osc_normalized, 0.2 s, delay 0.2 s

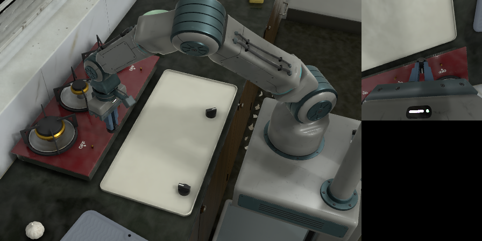R 566 104 129, -1 -1 -100, 24 97 -1, 11. Camera 100 828 1067, 22 -64 -74, -94 -34 1

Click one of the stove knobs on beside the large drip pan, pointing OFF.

[0.070, 0.049, -0.076, 0.003, -0.001, 0.026, 1.00]
